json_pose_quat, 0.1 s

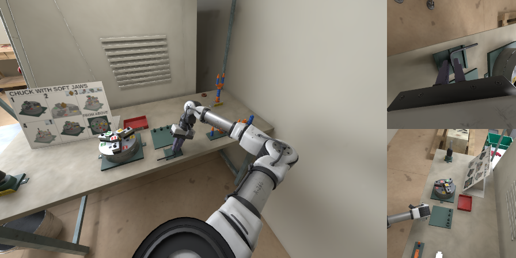R 683 7 35, -26 44 -86, -19 85 49, 13. Base. Camera 253 -14 547, 73 -12 -67, -16 -99 0
{"arm": {"position": [0.683, 0.007, 0.035], "rotation": [0.104, 0.126, -0.956, -0.244], "gripper": 0.013}, "base": [0.000, 0.000, 0.000]}

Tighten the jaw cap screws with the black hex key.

{"arm": {"position": [0.687, -0.001, 0.064], "rotation": [0.089, 0.128, -0.962, -0.225]}}
